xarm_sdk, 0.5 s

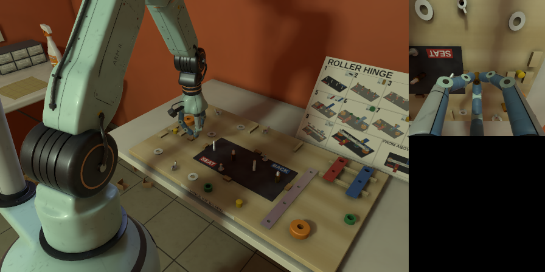R 425 122 85, 0 0 -100, 52 85 0, 8, tips 0 -12 146, 11 6 146, -10 6 146. Base. Camera -188 -453 650, 62 54 -57, 64 -77 -4
arm.set_servo_cartesian([424.7, 122.2, 84.6, 179.9, 0.1, 148.4])
arm.set_gripper_position(49)
arm.move_thumb(0.0, -12.3, 146.1)
arm.move_index(11.0, 6.1, 145.8)
arm.move_middle(-9.9, 5.8, 146.4)
base.move(0.0, 0.0, 0.0)

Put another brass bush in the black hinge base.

arm.set_servo_cartesian([443.4, 57.2, 102.4, 180.0, 0.0, 148.3])
arm.set_gripper_position(0)
arm.move_thumb(0.0, -2.2, 141.3)
arm.move_index(-1.1, -0.2, 138.9)
arm.move_middle(3.2, -3.0, 138.4)
base.move(-0.2, 0.1, 0.0)
